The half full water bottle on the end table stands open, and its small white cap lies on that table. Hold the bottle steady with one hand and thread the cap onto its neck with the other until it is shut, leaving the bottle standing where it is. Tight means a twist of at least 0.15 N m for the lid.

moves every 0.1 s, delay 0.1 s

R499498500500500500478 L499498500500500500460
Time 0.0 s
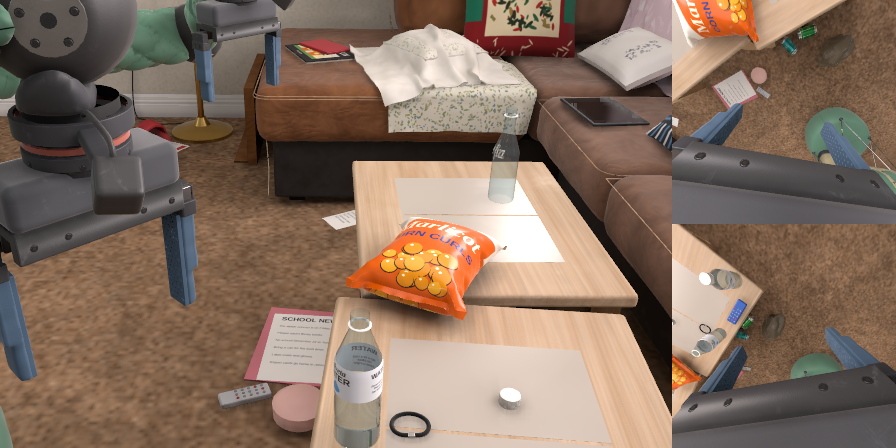C527 R463573348500600500430500429110e339535323 L467576501500600500430500429110e428576607

R500502504499499498500 L500507505499499499460
R502507510498498496500 L503521512497498496460
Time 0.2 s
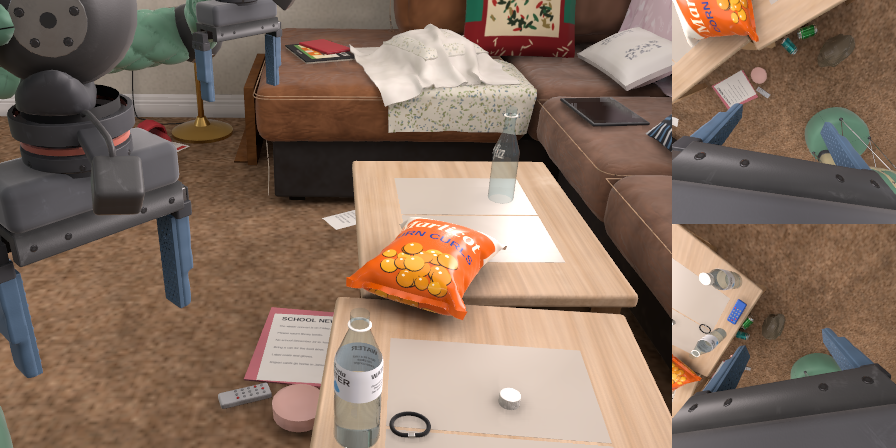C527 R463574349501600500430500428088e339535323 L467577502500600500430500428098e427577608

R504513515497497494500 L507535517494497493462
R506515519496497492500 L511543516491496490500
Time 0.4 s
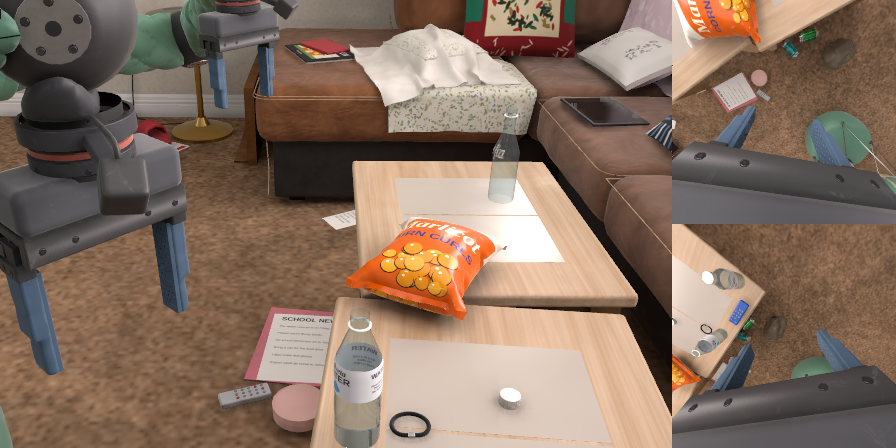C527 R464577352505600498432501427088e339536323 L469584505505600496432500427060e422583612

R506518519495497491500 L512545512489495488500e460535524
R507519520495496490500 L513545507488494486500e459536521
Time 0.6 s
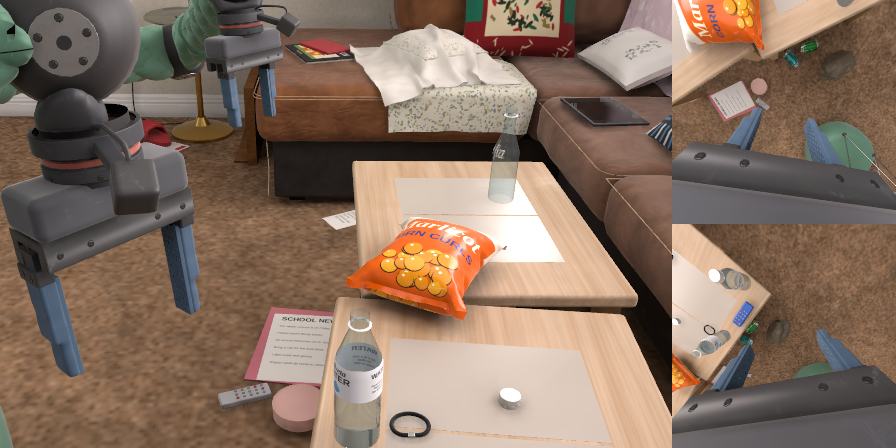C527 R466581356511599494433503426088e339538322 L472594508513598489434500425060e413591617

R507519520495496490500 L514541503487494486500e463543513
R507519521495496490500 L515540498486494487500e465545509
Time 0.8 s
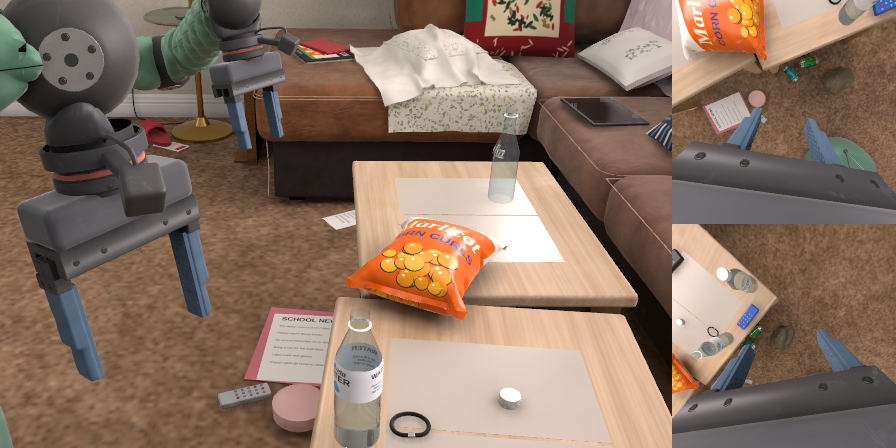C527 R467585360518598491436505423088e338539321 L475603508523595481438500422060e406599620

R507519522495496491500 L517539495486494488500
R507518522495496491500 L518538492486494488500
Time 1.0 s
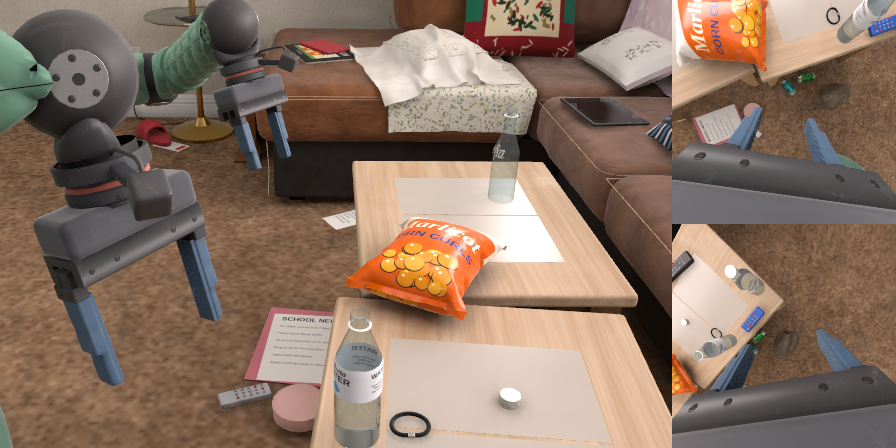C527 R469589365525596488438506421088e339540321 L478612508532591473441497419060e399608621

R507518521496496491500e507508504 L519536489486493488500
R507519521496496490500 L521537486485492489500
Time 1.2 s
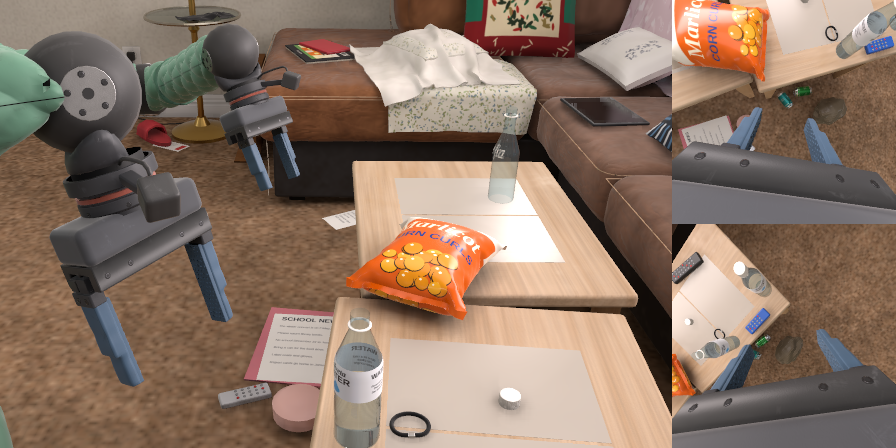C527 R470593369531594486441507420088e340542321 L482620506540585467444494417060e393614622

R507517521495496490500 L524536483484492490500
R507518522495496490500 L527537480484492492500e492524493
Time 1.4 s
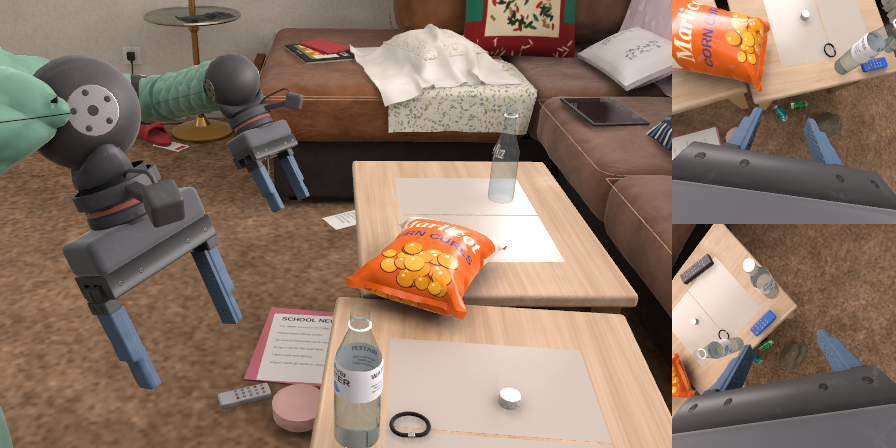C527 R472597373538591483444508418088e340543322 L487627502548578460449488415060e389620621

R507518522495496491500 L530536476484491494500
R507518522495496491500 L532533473486491496500
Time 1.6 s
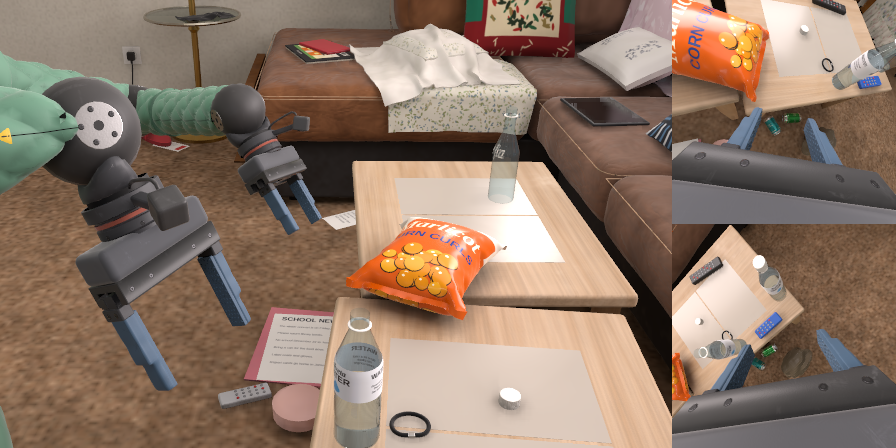C527 R474601378544588481447509416088e341544322 L493636498554571455453481414060e389624619

R507518522495496491500 L534531470487491499500
R507517522495496490500e511510508 L536528468488491501500
